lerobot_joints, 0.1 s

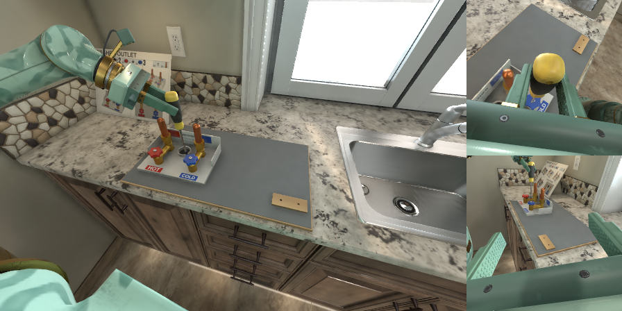R joints 3 40 40 125 -83 100 -90, 340 -293 266, 30 95 -7, 91 -27 31, 110. L joints 89 88 -69 111 -70 70 -62, 453 321 259, 40 -70 -58, -87 -50 0, 32. Torso joints 344. Base. Camera 140 31 470, 67 27 -69, 38 -93 0
{"right_j1.pos": 3.2, "right_j2.pos": 40.0, "right_j3.pos": 39.8, "right_j4.pos": 124.6, "right_j5.pos": -82.7, "right_j6.pos": 100.4, "right_j7.pos": -90.4, "right_grip.pos": 100, "left_j1.pos": 89.0, "left_j2.pos": 88.0, "left_j3.pos": -68.9, "left_j4.pos": 111.0, "left_j5.pos": -70.4, "left_j6.pos": 70.1, "left_j7.pos": -61.8, "left_grip.pos": 30, "t1.pos": 343.6, "forward.pos": 0.0, "left.pos": 0.0, "turn_left.pos": 0.0}

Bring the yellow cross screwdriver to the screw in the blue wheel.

{"right_j1.pos": 3.2, "right_j2.pos": 40.0, "right_j3.pos": 39.8, "right_j4.pos": 124.7, "right_j5.pos": -82.7, "right_j6.pos": 100.4, "right_j7.pos": -90.3, "right_grip.pos": 100, "left_j1.pos": 88.9, "left_j2.pos": 87.5, "left_j3.pos": -68.6, "left_j4.pos": 112.9, "left_j5.pos": -71.3, "left_j6.pos": 67.8, "left_j7.pos": -58.1, "left_grip.pos": 0, "t1.pos": 343.7, "forward.pos": 0.0, "left.pos": 0.0, "turn_left.pos": 0.0}
